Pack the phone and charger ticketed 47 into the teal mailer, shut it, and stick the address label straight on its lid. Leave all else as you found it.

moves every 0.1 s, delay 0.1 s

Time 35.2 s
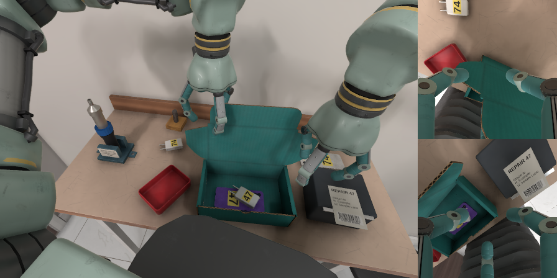C546 R554578306500600499519499402059t500463646i533519646m467519646e614522274 L501574335498600498565502576059t500538647i533481647m468481646e432512332

R508473544500484499500
R490487548500484499500
R476501546500485499500
R473510536500487500500
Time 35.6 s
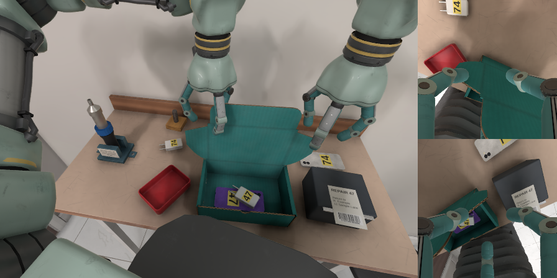C546 R556570322500600498538498408059t500463646i533519646m467519646e609514275 L501574335498600498565503576059t500538647i533481647m467481646e432512332

R477512523500491500500
R487508511501495500500
R494503503
hold
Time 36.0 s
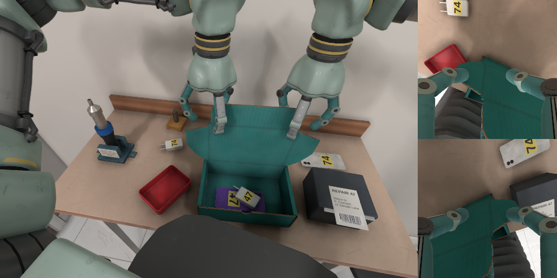C547 R548574330501600497548497412059t500463646i533519646m467519646e599516283 L501574335498600498565503576059t500538647i533481647m467481646e432512331

hold
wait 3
L500499499
L499499499
hold
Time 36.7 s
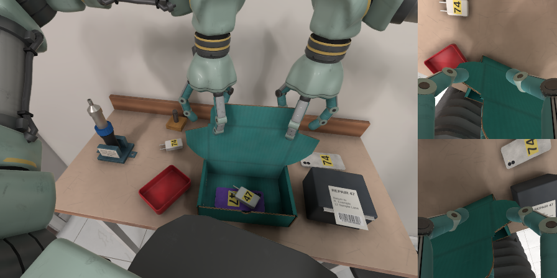C546 R548574330501600498548498412059t500463646i533519646m467519646e599516283 L501574335498600498565502576059t500538647i533481647m467481646e432512332

hold
hold
hold
R501499499 L502499499
R503499500 L503499500 B498501500
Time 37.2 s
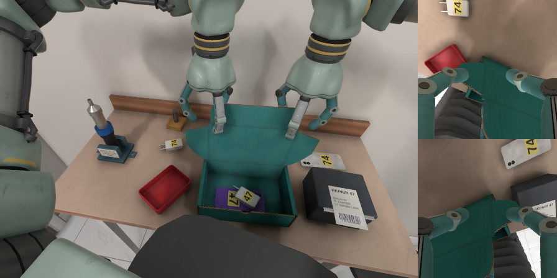C546 R548574330501600498548498412059t500463646i533519646m467519646e599516283 L501574335498600498565503576059t500538647i533481647m467481646e432512332

R505499501 L505499501 B497502500
R506499501 L506498502 B496504501
R507498502 L507498502 B495505501
R509499503 L509499504500501500500 B493506501
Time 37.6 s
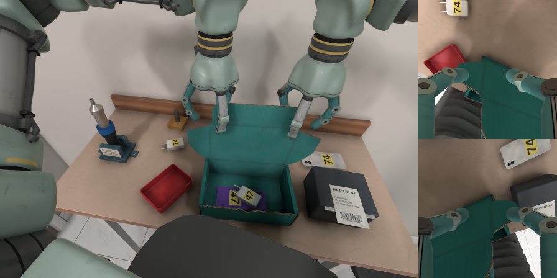C546 R550574331501600498548498412059t500463646i533519646m467519646e600516283 L503574337498600498565502576059t500538647i533481647m467481646e433512332

R511499504 L510499504 B492506501
R513499504 L513499504 B491507502
R514499505 L514499505 B490508502
R515498505500501500500 L516499506 B489509502
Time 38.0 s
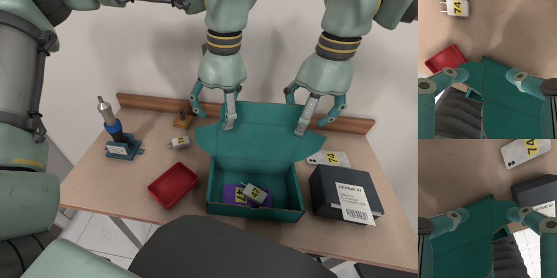C546 R554574333501600498548498412059t500463646i533519646m467519646e601517283 L507574338498600498566503575059t500538647i533481647m467481646e438512333

R516498506 L516498507 B488509502
R517499506 L517498507500501499500 B488510502
R518499506 L517499507 B488510502
R518499506 L518499508 B487510503
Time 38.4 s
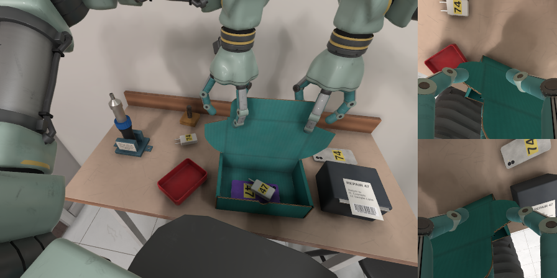C546 R560574336501600498547498412059t500463646i533519646m467519646e603517282 L513574341499600498566503575059t500538647i533481647m467481646e444512334

R519499507500501500500 L519499508 B486511503
R519499507 L519498507 B486511502
R518498507 L519498507501501500500 B487511502
R518499507 L519499508 B487511503
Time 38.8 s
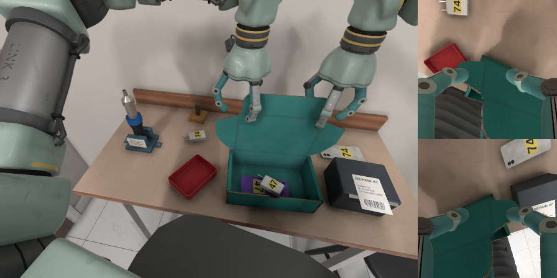C546 R567574339501600498547498412059t500463646i533519646m467519646e605517281 L520574345499600498567503574059t500538647i533481647m467481646e451512335

R519499507 L519500508 B487511503
R518499507500501499500 L517500508 B487510502
R517498506 L517499507500501500500 B488509502
R516499505 L517498506 B489509502
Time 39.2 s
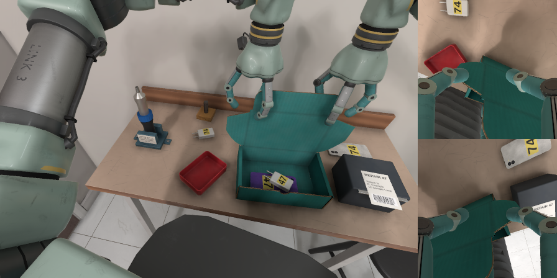C546 R574574342501600497546497411059t500463646i533519646m467519646e605517280 L527574348498600498567502574059t500538647i533481647m467481646e459512335

R516499505 L516498506 B489509502
R514500505 L514499506 B490508502
R512499504 L512499505 B491507502
R511499503501501500500 L511499504 B492507501
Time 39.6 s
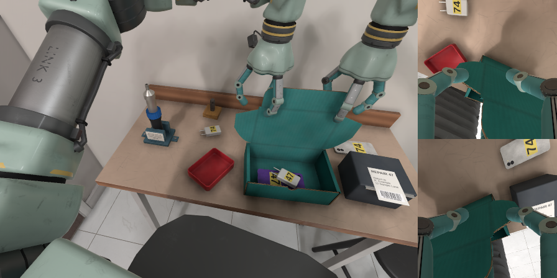C546 R580574344501600498546497411059t500463646i533519646m467519646e605518280 L533574351498600498568503573059t500538647i533481647m467481646e466513334

R510499503 L510499503 B493506501
R508498502 L508499502 B494505501
R506498502500500500500 L506499502 B496503501
R505499501 L505499501 B497503501
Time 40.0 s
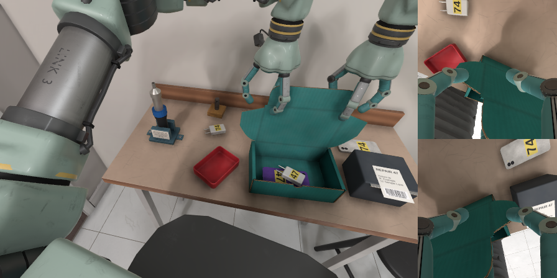C546 R583574346501600498545498411059t500463646i533519646m467519646e606518280 L537574352498600498568503573059t500538647i533481647m467481646e470514333

hold
hold
hold
L500499499
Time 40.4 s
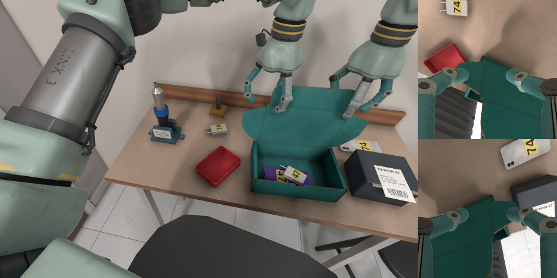C546 R585574346501600498545498411059t500463646i533519646m467519646e605518280 L538574353498600498568503573059t500538647i533481647m467481646e471514333

hold
hold
hold
R496506499 L500506498
R493513499 L502512497
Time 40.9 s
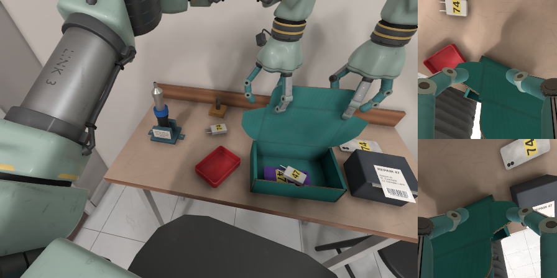C546 R584574346501600498545498411059t500463646i533519646m467519646e605518280 L538574353498600498568503573059t500538647i533481647m467481646e471514333

R493516499 L502515497
R495512499500501500500 L502512498500499500500
R499508499501507500500 L499508499501492499500
R502503499502515501500 L497504499502485498500
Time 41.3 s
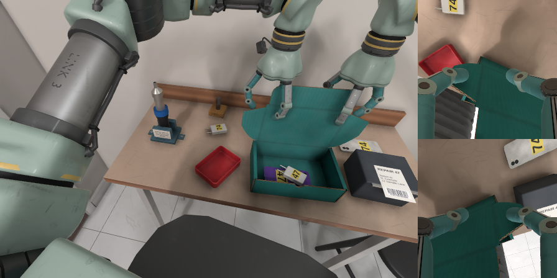C546 R582579346501600498545498411059t500463646i533519646m467519646e606521281 L538579352498600498568503573059t500538647i533481647m467481646e471517334

R504500499503520502500 L495500500503480497500
R504498499503521502500 L494498501503479497500
R503499498503521502500 L494498500502479497500
R503499497502521501500 L495498498502479498500
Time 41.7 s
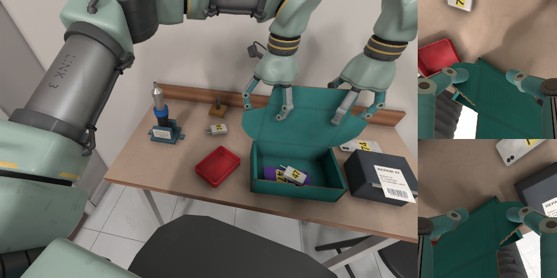C546 R584580346499600501525501403059t500463646i533519646m467519646e608523279 L537580353501600501550499586059t500538647i533481647m467481646e468518335

R502499495502521501500 L496499496501479499500
R501498493502521500500 L497499494501479500500i500499500
R499499492502521500500 L498499493502479499500m500501500
R497499492503521499500i499503501m500498501 L499499492503479499500
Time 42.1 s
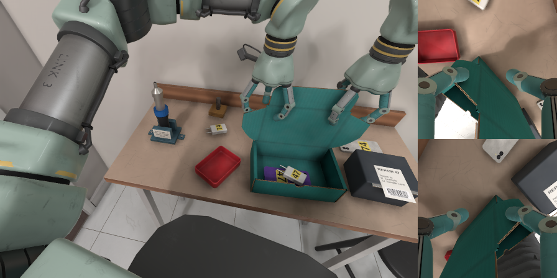C546 R585580345498600504498504400060t500463646i533517646m467521646e612524277 L536580352502600503525496597060t500538647i534483647m467479647e466518335

R495498493504521500500 L501499492504479499500i498497500m499503500
R494498493505520500500i498505501m498496501 L503498492504480499500i498496500m498504500
R491498494505519502500 L506497492505481497500i497495500m497505500
R488497494505517504500i496505500m495496500 L509497491504483495500
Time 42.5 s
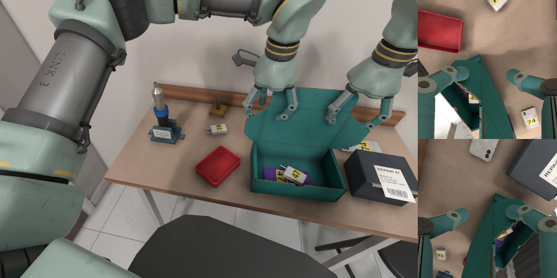C546 R584580343501600510469509405059t500463646i535517647m471520647e615525274 L536580350502600509497491600059t500538647i535483647m470479646e465516335

R485498497503512508500m494497500 L512498493501487491500i496495500m495504501
R484499499502507511500m494497500 L513499495498493488500i495496500
R488500501500503510500i495504499 L510500498498497490500i495495500m495503501
R494500501500500505500i495504499 L504500500499500496500i495496499m495502500
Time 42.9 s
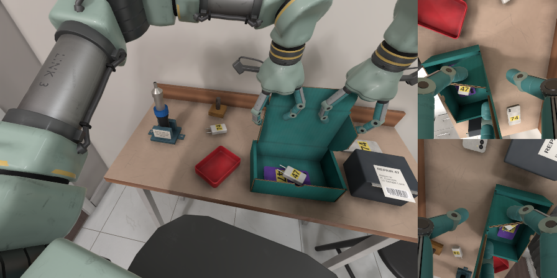C546 R579579342493599514455509411060t500463646i534519647m468518647e618528273 L541579348511599511481492598060t500538647i535481647m468482647e463519337

R505500500498495497500 L494500501500505504500
R513499499497490491500m495499500 L486499502500510509500i496497500
R514498499498484491500m497500500 L484499503500516509500m497501500
R511497499499481493500 L487498503501519507500
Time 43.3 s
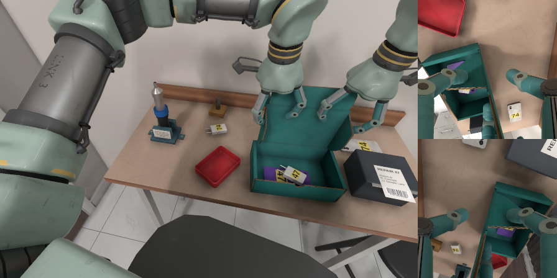C546 R581579342494599511460508409061t500463646i531521646m464518647e616527273 L539579348509599510487491599061t500538647i532479646m464482647e464518336

R508497499500479496500m501500500 L490497503501521504500i499499500m501500500
R507496499500480496500i501499500m503501500 L492495501501520503500i501501500m503498500
R505489499501486498500i502497500m504501500 L494488500501514502500i503502500
R501480499 L495480498i503503500m503499500
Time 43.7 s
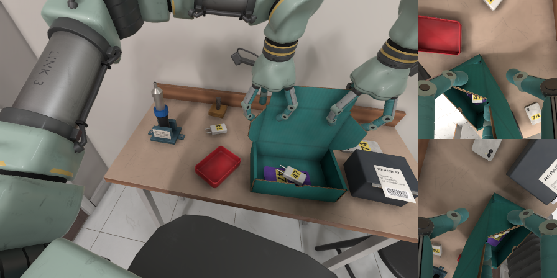C546 R585579342499600509485509402061t500463646i530522646m464518647e616524273 L535579349504600509513491599060t500538647i530478646m464482647e463516335

R497473498502500503500i502498500 L490475489500504497500
R493470497504502506500 L485478479500505493500m501500500
R491469495508504511500 L481485468500507490500
R489467493510504513500 L483493462500508488500
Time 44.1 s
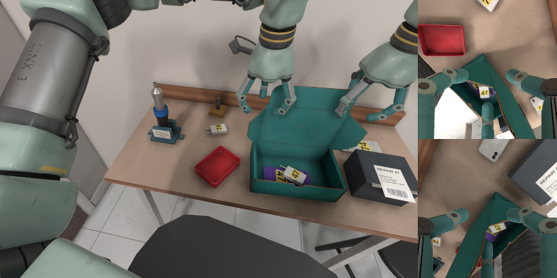C546 R585571342496599512489511401060t500463646i533519646m467519647e616520271 L532572346507599509521490597060t500538647i533481646m467481647e457512334

R488466492511505515500 L490503459500508488500
R488465494511505516500 L499511459500508488500
R486467498511505516500 L509517463499509488500
R483470503511505516500 L517521467499509488500
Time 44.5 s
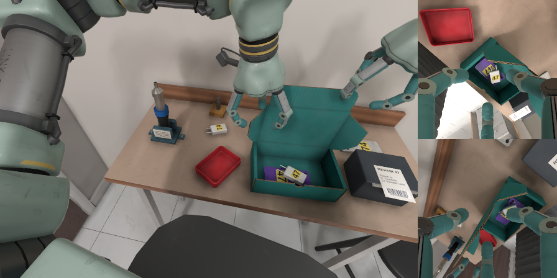C546 R581559340480594526481522404060t500463646i533519646m467519647e622521264 L529572332523597509529485595060t500538647i533481646m467481647e446515336

R479475510511505516500 L523523473499509488500
R478479515511505516500 L526524477500508488500
R478487519511505515500 L528525481500508488500
R480493521510504514500 L530525483500509488500
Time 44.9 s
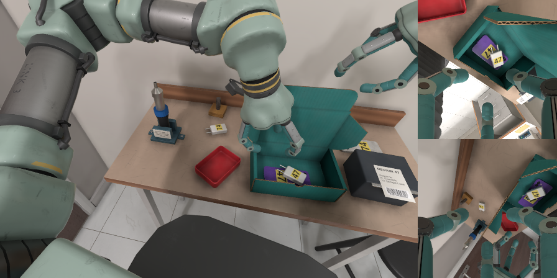C546 R572548345462582542468531410060t500463646i533519646m467519647e625527263 L538581321540592504537480590060t500538647i533481646m467481647e449527340

R485499517508503510500 L530525484500509488500
R491500512506502507500 L529525486500509488500
R495500505 L524521489500507490500
L518515492500505493500
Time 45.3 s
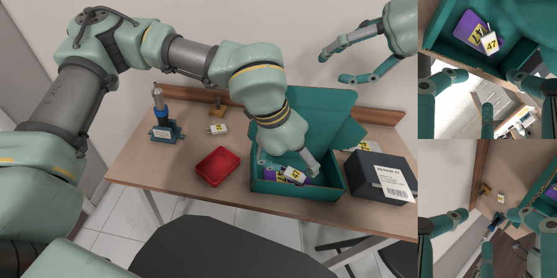C546 R567547351454573550461534414060t500463646i533519646m467519647e625532265 L549590316552586499543474586060t500538647i533481646m467481647e453537343

L509507495
L503503497500501498500
hold
L499499500
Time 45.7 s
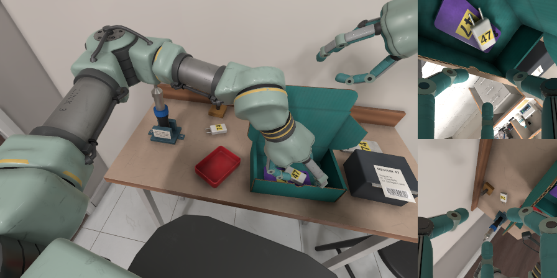C546 R567547352454572551460535415060t500463646i533519646m467519647e625532265 L554594314557582497546472584060t500538647i533481646m467481647e456543343

hold
hold
hold
R498499499 L498498499
R497499500 L497498500
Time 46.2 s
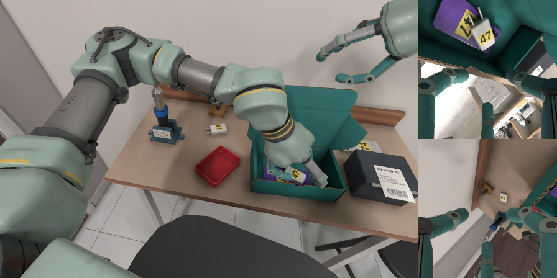C546 R567547352454572551460535415060t500463646i533519646m467519647e625532265 L554594314557582497546471584060t500538647i533481646m467481647e456543343

hold
hold
R498498499
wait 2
R498503498 L498505500
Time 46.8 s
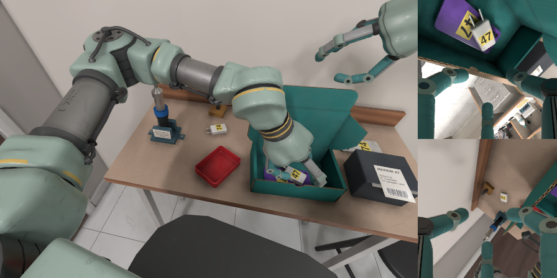C546 R566547352454572551460535415060t500463646i533519646m467519647e625532265 L553594314557582497546471584060t500538647i533481646m467481647e455543343

R497507497 L498510501
R497509494501500501500 L498513501e498507501
R497507491502500502500 L499510500
R499506488503500503500 L499505499
